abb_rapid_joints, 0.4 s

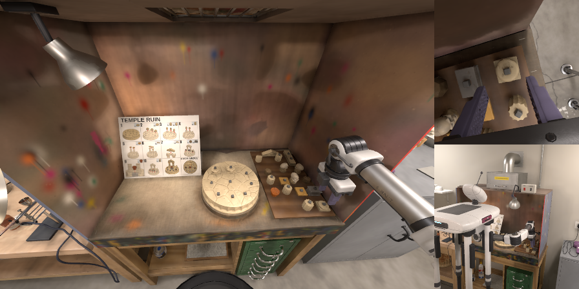R joints 101 97 -84 102 -93 95 -86, 563 -425 962, -1 -19 -98, -100 5 0, 49. Torso joints 627. Base. Head -2 36. Camera 257 -4 1433, 80 -3 -59, -4 -100 0
MoveAbsJ [101.0,96.5,-84.4,102.0,-93.4,95.0,-86.3], vmax, fine, tool0;
g_MoveTo 49.3;
Set_torso [626.5];
Set_base [0.0,0.0,0.0];
Set_head [-2.2,36.5];

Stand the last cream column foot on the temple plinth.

MoveAbsJ [101.3,96.2,-85.0,101.7,-94.2,94.4,-86.8], vmax, fine, tool0;
